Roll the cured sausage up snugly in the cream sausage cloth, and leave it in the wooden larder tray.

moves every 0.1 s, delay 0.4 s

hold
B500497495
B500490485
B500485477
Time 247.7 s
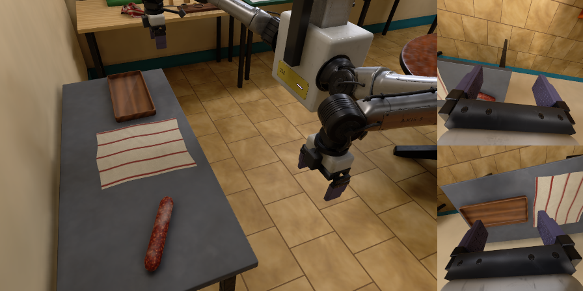C543 R445612521500600500537500407094e485580592 L562627359500600500537500407094e643574368

B500487480
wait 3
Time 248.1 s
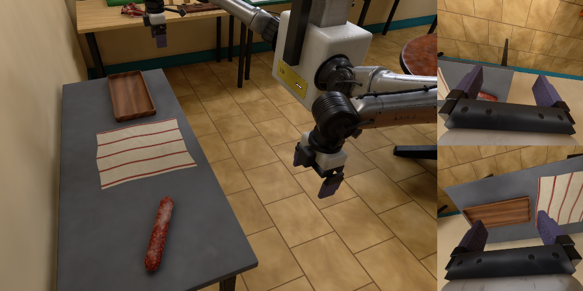C543 R445613527500600500534500406094e485580595 L558627362500600500534500406094e640574369

hold
hold
hold
hold
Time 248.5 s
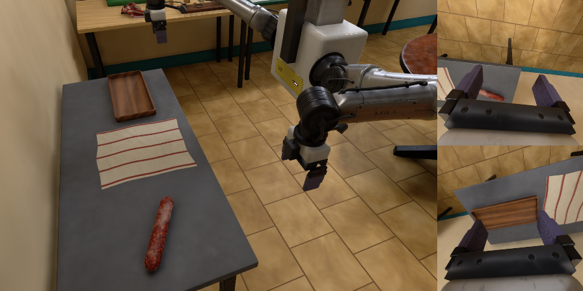C543 R445613534500600500532500405094e488580602 L553627365500600500532500405094e634573371

hold
hold
hold
Le501507497
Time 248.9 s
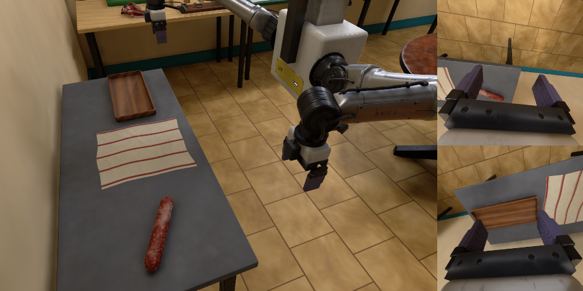C543 R444612534500600500532500405094e488580602 L553627366500600500532500405094e634574371

Le502521491
Le501531487
Le500536486
Le498536487
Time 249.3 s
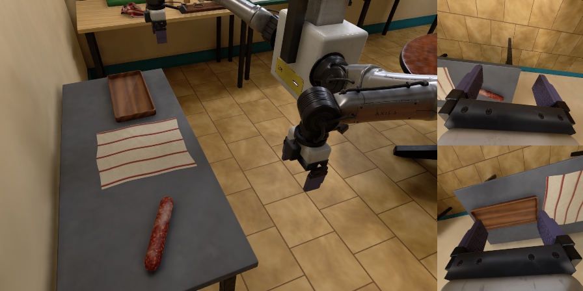C543 R444612534500600500532500405094e488580602 L553627366500600500532500405094e634574371

Le495536488
Le494532490
Le493529492
Le494524494
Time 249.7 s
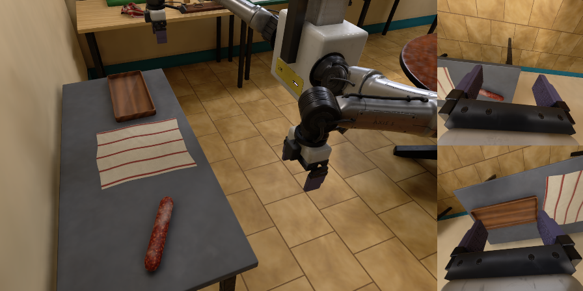C543 R445612534500600500532500405094e488580602 L553627366500600500532500405094e635585366

Le496518496
Le496513497
Le496512497
hold
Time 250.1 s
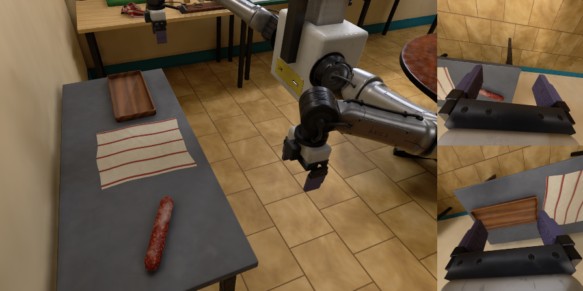C543 R445613534500600500532500405094e488580602 L553627366500600500532500405094e633599362

Le497508497
L500500500
hold
Le498504498
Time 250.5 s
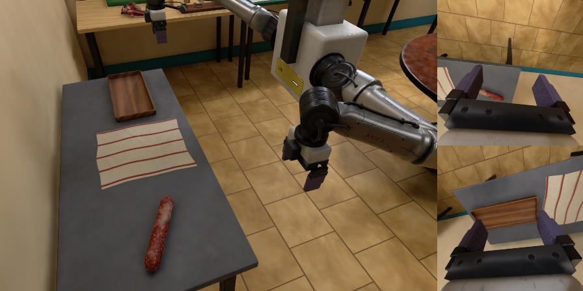C543 R445612534500600500532500405094e488580602 L553627366500600500532500405094e631605360

hold
hold
Re499500500 Le498504499
L500500500
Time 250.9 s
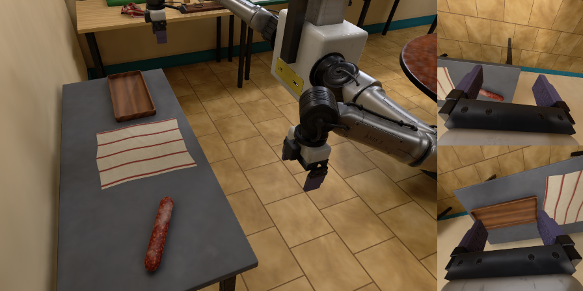C543 R445612534500600500532500405094e488580602 L553627366500600500532500405094e630607360

hold
hold
Le498503498
hold
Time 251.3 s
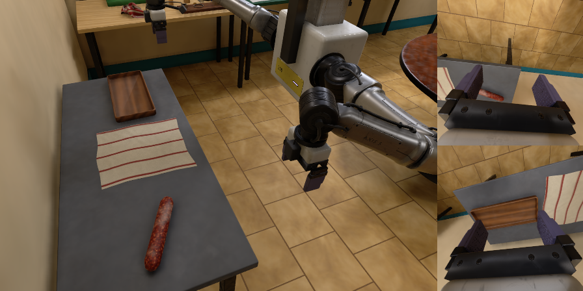C543 R445612534500600500532500405094e488580602 L553627366500600500532500405094e629609360

hold
R501507494500494500460 L485505499500509500480
R502515487500487500460 L470510497500519500500e472502493
R503521481500482500460e496501496 L458514495500526500500e465497492
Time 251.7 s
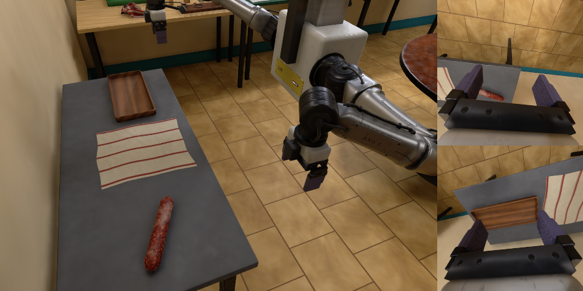C543 R445613534500600500532500405094e488581602 L553627366500600500532500405094e629610359

R504524478500479500500e491507488 L453515494500529500500e461494494
R505528477500476500500e490514487 L447518494499533500500
R503527476500476500460e490513486 L446516494499533501500
R504526476500476500460 L449517495500531501500
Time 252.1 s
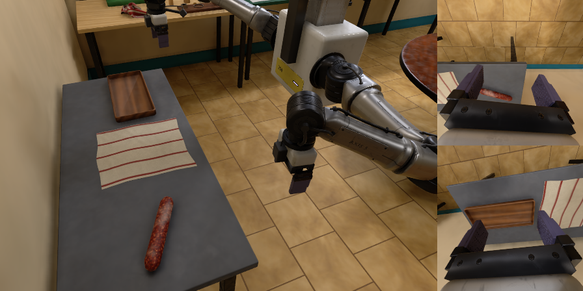C543 R445616530500600500543500410094e486582601 L545630365501600500515500401087e623611358

R505527477500476500464 L451517495500531500500
R505527477499477500500 L451517494499531500500
R504527477499477500500 L450517494500531501500
R504527476500476500500 L450517495500531501500e455501509
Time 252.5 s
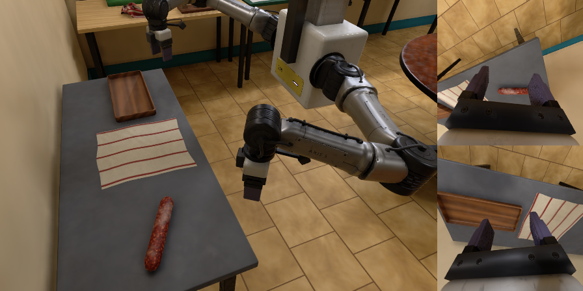C543 R447628520500600501572500430064e482586595 L524637363500600500469501405074e605610355

R504527476500476500500e492510480 L451517495499531501500
R504527477500477500500 L451516494499531501500
R504526477499477500500 L450517494500531500500
R504527477499476500500 L450518495500531500500
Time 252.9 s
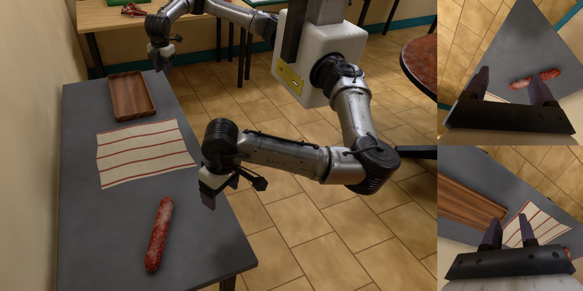C543 R449638512500600500589500455033e478591588 L505643360501600501434501425074e585611357

R504526477500477500500 L451518495500530501500
R504526478500478501500 L456525495500527501500
R504523479500480501500 L464530496499523501500
R504518484500484500500 L478531498499514501500
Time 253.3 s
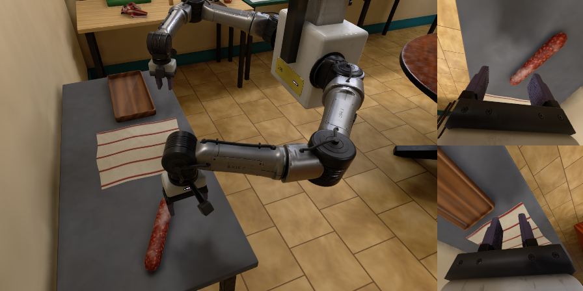C543 R451651500501600500600499494032e475597579 L481651358501600500406501467074e565612363

R503513489500489500500e499504490 L491527499499506500500
R502507494499494500500 L498517498
hold
hold
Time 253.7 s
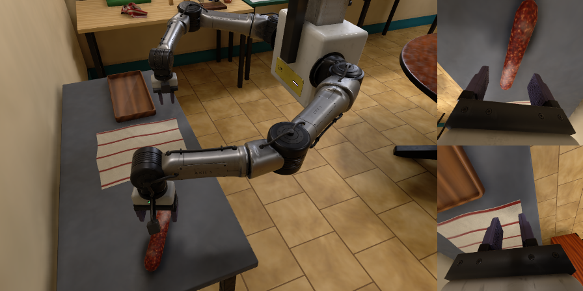C543 R452662491500600501597500525032e472603570 L464662356500600500400500504074e544616375

hold
L501514500500501500500
L501527500
L501532501501501500500
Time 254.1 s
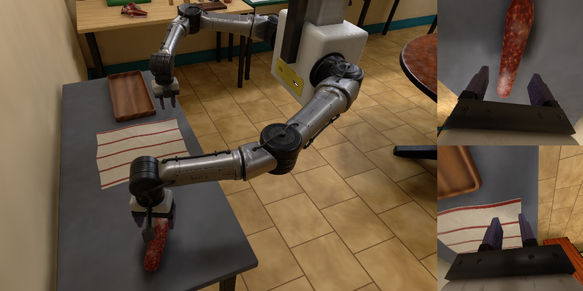C543 R453664489500600500594500533032e472605567 L463668356501600500400501507074e541619378

L500526501
L500515499
L500505499
hold
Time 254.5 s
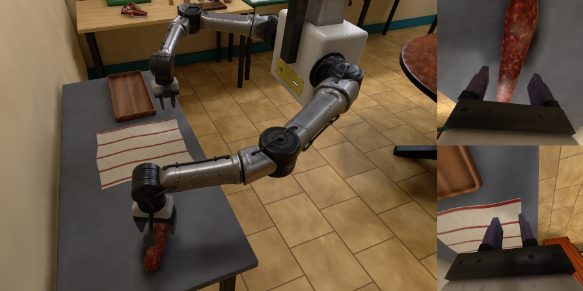C543 R453664489500600500595500533032e472605567 L463675356501600500400501508074e541622379

hold
L500500501500500500460
L500500500500500500460
L500500500500500500460
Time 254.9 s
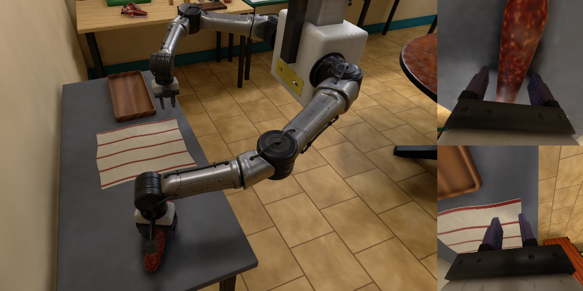C543 R453664489500600500595500533032e472605567 L463680356501600500400500508074e540626380

L500500500500500500460
L500500500500500500460
L500500500500500500460
L500500500500500500490
L500500500499500500490
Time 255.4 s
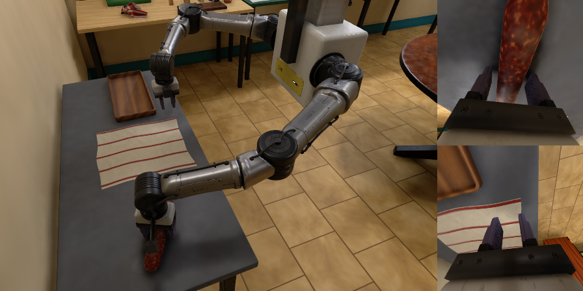C543 R453664489500600500595500533032e472605567 L463680356500600500400500508064e540626380

L500497500499500500490
L500484500e502489497
L499468502e502482496
L496458509501499500500e502480497
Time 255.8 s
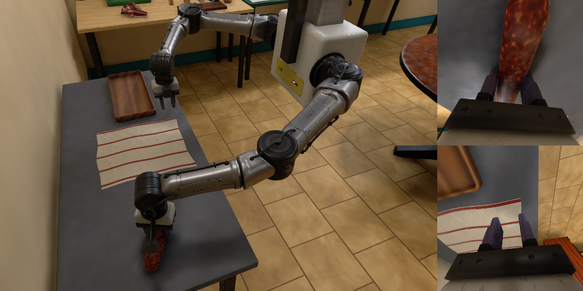C543 R453664489500600500595500533032e472605567 L463680356500600500400500508044e541626380

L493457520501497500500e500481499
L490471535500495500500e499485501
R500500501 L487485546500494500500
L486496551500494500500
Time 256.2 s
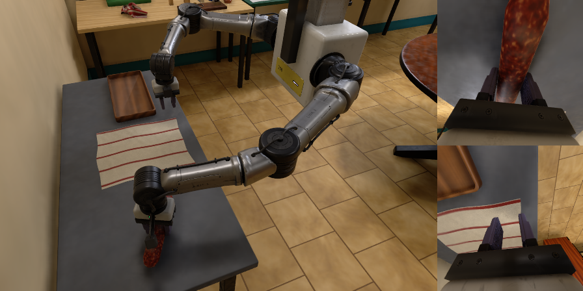C543 R453664489500600500595500533032e472604567 L463674356500600499400501508044e541622378

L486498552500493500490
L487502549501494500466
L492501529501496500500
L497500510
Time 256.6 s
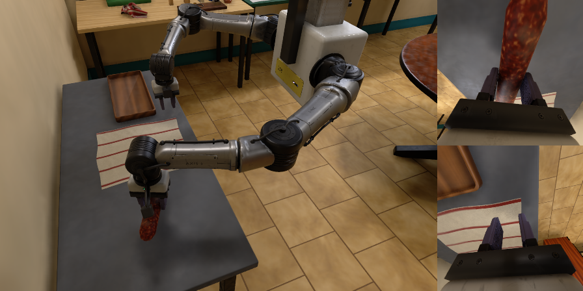C543 R453664489500600500595500533032e472605567 L460662367500600500400500503043e540616379

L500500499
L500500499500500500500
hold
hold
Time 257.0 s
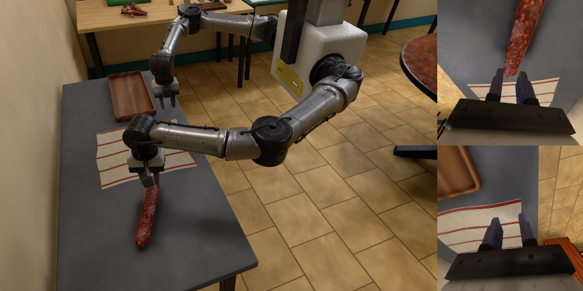C543 R453664489500600500595500533032e472605568 L454661388500600500400500493022e536617383

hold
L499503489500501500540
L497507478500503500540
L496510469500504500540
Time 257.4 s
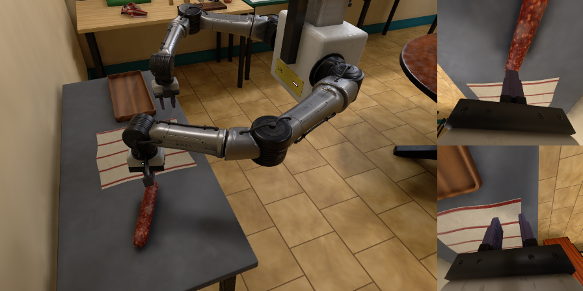C543 R453664489500600500595500533032e472605568 L454661388500600500400500493000e535617383

L495510467500504500540
L496509471500503500540
L497506479500502500540
L499503489499501500540
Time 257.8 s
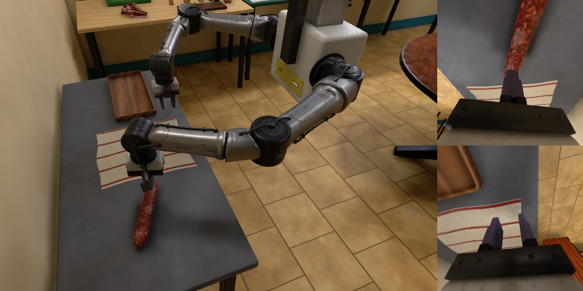C543 R453664489500600500595500533032e472605568 L453663384500600500400500495000e535618384

L500501497499501500540
L500500500500500500540
L500500500500500500540
L499500500500500500540
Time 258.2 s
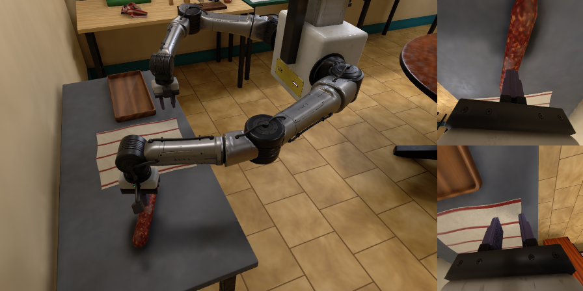C543 R453664489500600500595500533032e472605568 L452666372500600501400500499000e532619388

L500500500500500500540
L500500501500500500540
L500500500500500500532
hold
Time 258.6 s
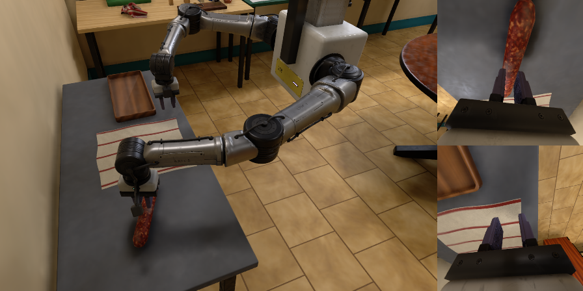C543 R453664489500600500595500533032e472605568 L452666371500600500400500500024e531619388

hold
hold
L499510500500501500500
L499520500500502500500
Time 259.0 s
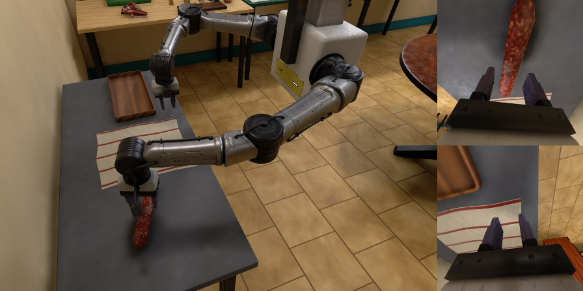C543 R453664489500600500595500533032e472605568 L452667371500600500400500500055e531619388

L499525500
L500523500
L500520500
L500517500
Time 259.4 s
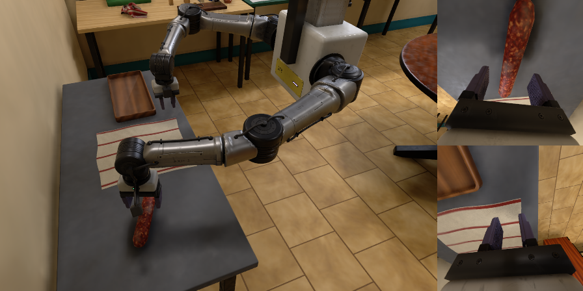C543 R453664489500600500595500533032e472605568 L451668371500600500400500500074e531620388

L499510500
hold
L500500500
hold
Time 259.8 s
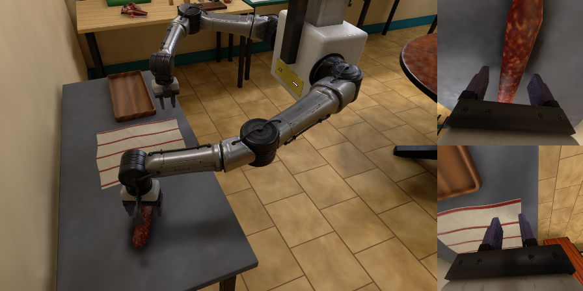C543 R453664489500600500595500533032e472605568 L451677371500600500400500502074e530625390

hold
L500500500500500500460
L500500500500500500460
L500500500500500500460
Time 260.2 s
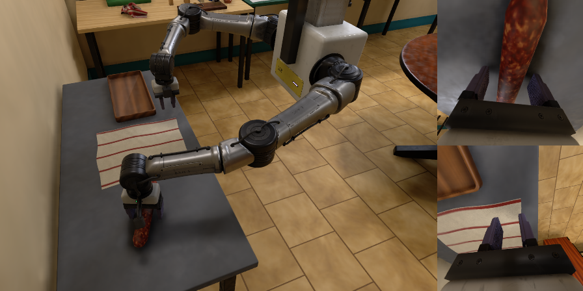C543 R453664489500600500595500533032e472605568 L451680371500600500400500502074e530626391

hold
L500500500500500500460
L500500500500500500460
L500500500500500500460
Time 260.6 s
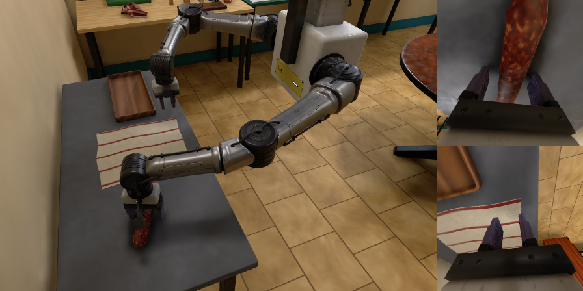C543 R453664489500600500595500533032e472605568 L451680371500600500400500502072e530626391

L500500500500500500460
L500497500500500500490
L500483500500500500490
L499466502500500500490e504480494
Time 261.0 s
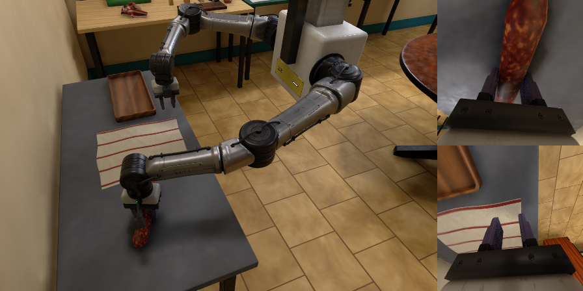C543 R453664489500600500595500533032e472605568 L451680371500600500400500502042e530626391

L497456512500499500500
L495457524500497500500
L493471539500495500500
L491487551500493500500
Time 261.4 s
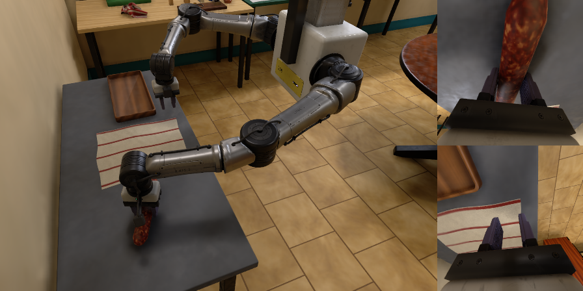C543 R453664489500600500595500533032e472605568 L451676371500600500400500501042e530625390

L490496556500492500500
L490499555501493500500e489498514
L490499554501493500500
L490498554500492500500
